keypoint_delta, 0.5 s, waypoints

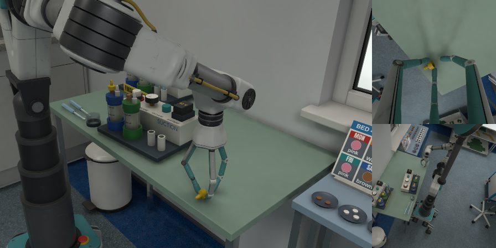R 69 577 788, 0 100 0, 93 0 -36, 30, tips 0 -19 199, 23 13 200, -15 11 198. Base. Camera 1394, 1 44 90, 100 -3 0

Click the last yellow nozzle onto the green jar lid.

R465464548525500510472500490t500504499i500500500m504494498 B500501500
